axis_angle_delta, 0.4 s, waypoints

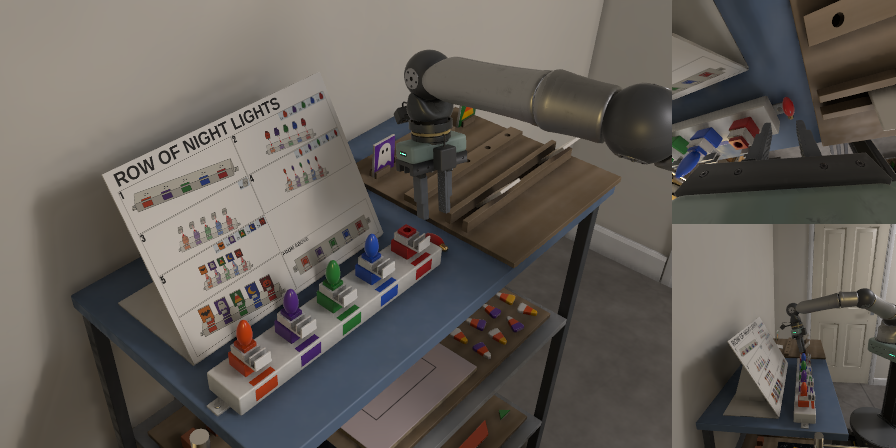R 659 -32 939, -16 24 -96, -65 -75 -8, 34. Base. Camera 493 1015 1703, 24 -76 -61, -95 -30 0

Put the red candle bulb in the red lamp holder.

position: -0.5 -0.8 -1.9; rotation: 0.30 -0.10 0.95 9.1
base: 0.0 0.0 0.0
